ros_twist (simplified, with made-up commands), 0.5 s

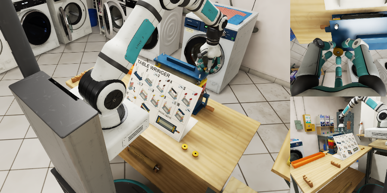R 672 -69 261, 0 0 -100, 84 54 0, 39, tips 0 -27 146, 26 -9 146, 16 22 146, -16 22 146, -26 -9 146. Base. Camera -221 -429 879, 56 50 -67, 66 -75 -1

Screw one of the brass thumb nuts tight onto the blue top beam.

twist: {linear: {x: -0.001, y: -0.001, z: 0.000}, angular: {x: 0.00, y: 0.01, z: 1.93}}
gripper: {position: 0.039}
thumb: {thumb_x: 0.000, thumb_y: 0.000, thumb_z: 0.000}
index: {index_x: 0.000, index_y: 0.000, index_z: 0.000}
middle: {middle_x: 0.000, middle_y: 0.000, middle_z: 0.000}
ring: {ring_x: 0.000, ring_y: 0.000, ring_z: 0.000}
little: {little_x: 0.000, little_y: 0.000, little_z: 0.000}
cmd_vel: {linear: {x: 0.000, y: 0.000}, angular: {z: 0.000}}
